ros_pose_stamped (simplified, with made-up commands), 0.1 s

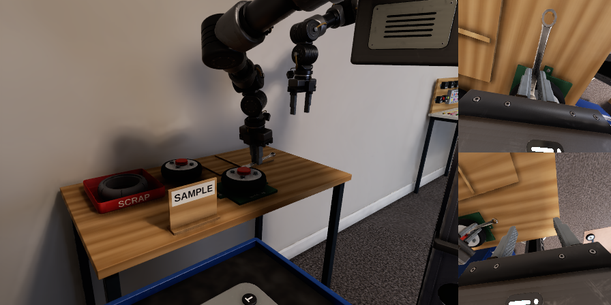R 440 -299 1066, 0 0 -100, -26 -96 0, 70. L 476 -56 918, 2 -18 -98, -99 14 -5, 13. Base. Camera -46 770 1255, 59 -75 -30, -79 -62 1
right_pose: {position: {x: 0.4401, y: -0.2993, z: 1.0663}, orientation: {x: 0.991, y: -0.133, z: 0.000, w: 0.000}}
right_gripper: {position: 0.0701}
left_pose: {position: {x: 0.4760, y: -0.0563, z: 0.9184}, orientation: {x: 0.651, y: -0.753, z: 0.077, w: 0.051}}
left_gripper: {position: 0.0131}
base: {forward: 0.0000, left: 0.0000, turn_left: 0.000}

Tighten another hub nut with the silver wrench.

right_pose: {position: {x: 0.4401, y: -0.2999, z: 1.0661}, orientation: {x: 0.991, y: -0.133, z: 0.000, w: 0.000}}
left_pose: {position: {x: 0.4760, y: -0.0567, z: 0.9185}, orientation: {x: 0.651, y: -0.753, z: 0.076, w: 0.051}}
left_gripper: {position: 0.0005}
